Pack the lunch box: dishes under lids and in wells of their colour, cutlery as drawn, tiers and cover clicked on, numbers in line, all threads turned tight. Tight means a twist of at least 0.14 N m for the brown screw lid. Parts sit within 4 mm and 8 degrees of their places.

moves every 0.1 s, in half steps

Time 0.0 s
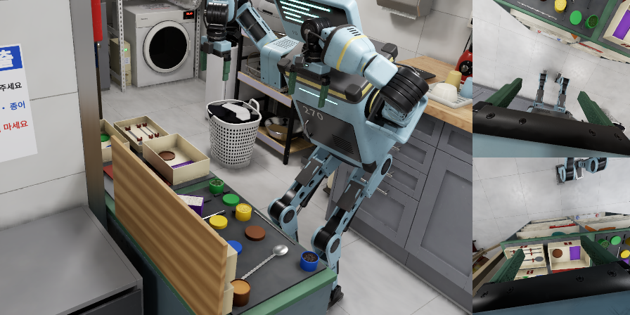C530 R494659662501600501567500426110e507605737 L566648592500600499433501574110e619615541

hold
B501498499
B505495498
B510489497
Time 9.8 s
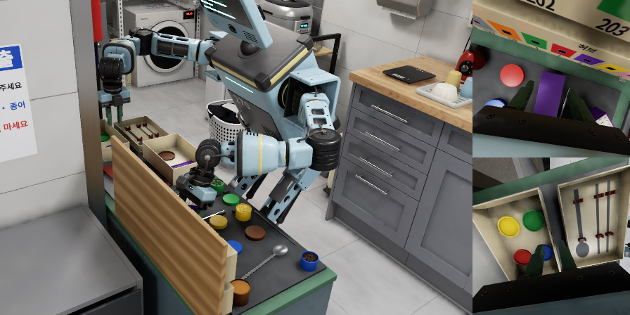C530 R405709652500600501581499559028e417651728 L479717516475594477435501576066e570658532

hold
L498500501
L498502501
L498508501
L498518504
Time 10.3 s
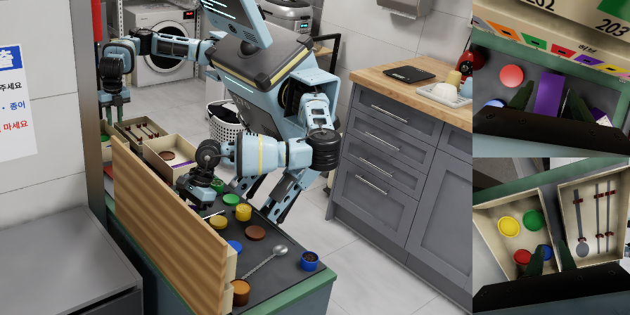C530 R405709652500600501581499559028e417651728 L479717516474594477435501576066e570658532

L499532506502500499500
L499542506
L500542503
L500536500
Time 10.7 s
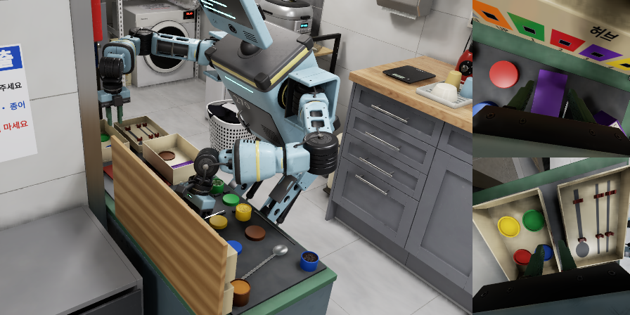C530 R405709652500600501581499559028e417651728 L479724517475594478435500576066e569661532

L500526500
L500516500
hold
hold
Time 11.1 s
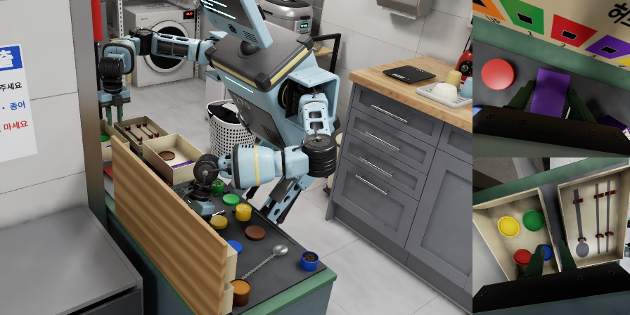C530 R405709652500600501581499559028e417651728 L479729517475594478435500576066e569663532

hold
L500500500500500500460
L500500500500500500460
L500500500500500500460
L500500500500500500490
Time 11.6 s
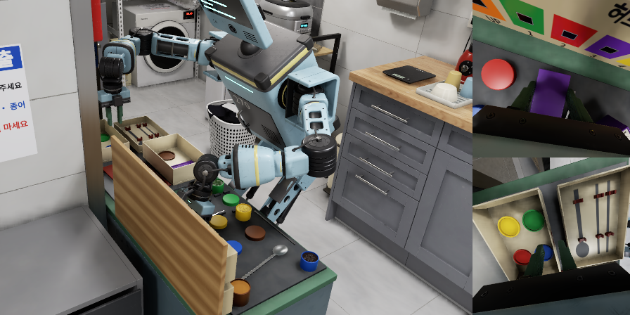C530 R405709652500600501581499559028e417651728 L479729517475594478435500576059e569663532

L501492502500504500490
L501476504500508500490e502484499
L497458517500524500500
L494442533500550500500
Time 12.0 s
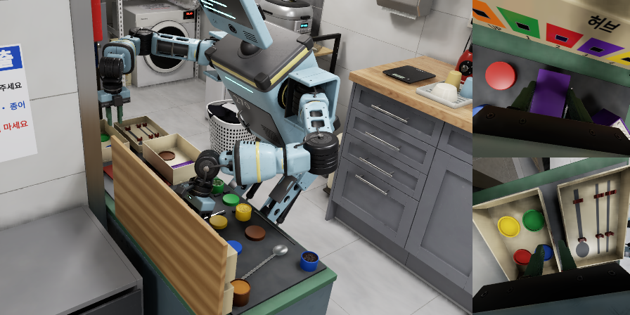C530 R405709652500600501581499559028e417651728 L479724519473594480441501581059e570660532

L495440545500574500500
L496444552502586499500
L496456550503580500500
L497468537501560502500e500488500
